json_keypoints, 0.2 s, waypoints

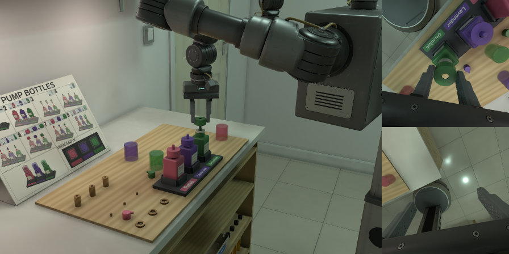R 488 -311 298, 0 0 -100, 0 -100 0, 110. L 456 163 162, 0 0 -100, 70 71 0, 38. Base. Camera -285 1118 595, 59 -72 -36, -77 -63 0
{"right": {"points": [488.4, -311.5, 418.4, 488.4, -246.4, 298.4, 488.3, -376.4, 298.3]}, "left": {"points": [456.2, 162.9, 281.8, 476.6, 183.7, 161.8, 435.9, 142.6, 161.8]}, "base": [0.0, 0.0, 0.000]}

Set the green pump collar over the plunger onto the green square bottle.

{"right": {"points": [488.6, -311.5, 418.3, 488.6, -246.4, 298.3, 488.5, -376.4, 298.3]}, "left": {"points": [456.4, 162.8, 267.6, 473.3, 180.0, 147.7, 439.6, 146.1, 147.6]}}
